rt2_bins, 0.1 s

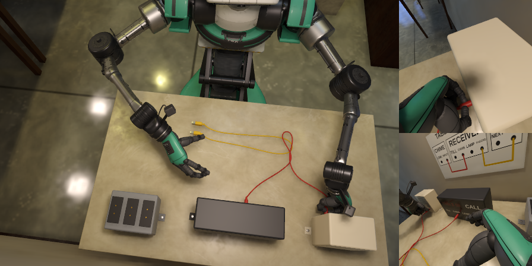R 607 -60 142, -18 78 -60, 98 20 -3, 96, tips 15 -12 123, 21 106 124, 4 106 125, -13 107 122, -28 104 102. L 724 355 31, 35 -31 -88, 1 -94 34, 0, tips 15 -36 106, 19 -56 109, 7 -45 63, -10 -43 56, -22 -42 51. Base. Camera 874 -38 1027, -36 -5 -93, -12 99 0

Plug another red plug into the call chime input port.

0 128 128 128 128 128 128 0 128 128 128 128 128 128 128 128 128 128 128 128 128 128 128 129 128 128 128 128 128 255 128 128 128 128 128 128 128 128 128 128 128 128 128 128 128 128 128 128
